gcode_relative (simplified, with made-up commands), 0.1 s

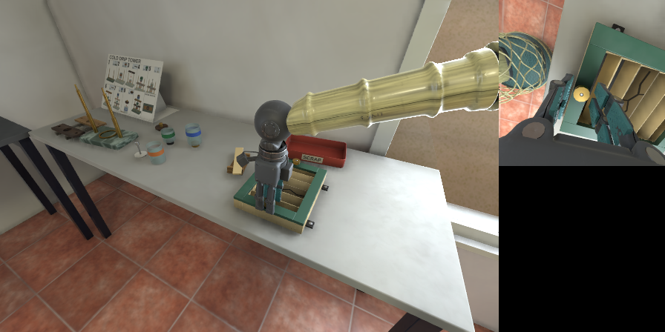R 573 54 66, 1 1 -100, 97 -25 1, 39. Base. Camera 136 17 498, 79 16 -59, 20 -98 0

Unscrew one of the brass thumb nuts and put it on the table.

G91 G1 X0.0 Y0.0 Z0.0 A0.0 B-0.1 C-11.9 S39.4
